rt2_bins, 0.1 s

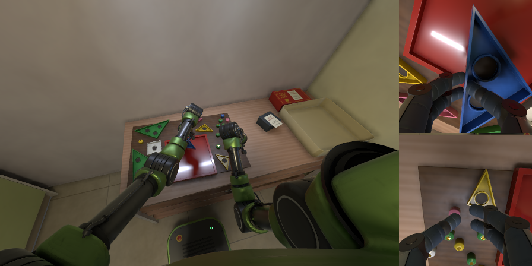R 457 -320 132, -1 0 -100, -9 100 0, 12, tips 0 -15 145, 12 14 147, -12 14 147. L 633 -75 113, 15 -7 -99, -35 93 -12, 0, tips 0 7 144, 12 -7 146, -12 -7 146. Base. Camera 106 -20 868, 58 -15 -80, -25 -97 0

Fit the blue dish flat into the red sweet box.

0 128 128 128 128 128 128 231 128 128 128 128 128 128 128 128 128 127 122 128 119 126 150 255 128 129 129 128 129 128 128 128 128 128 128 128
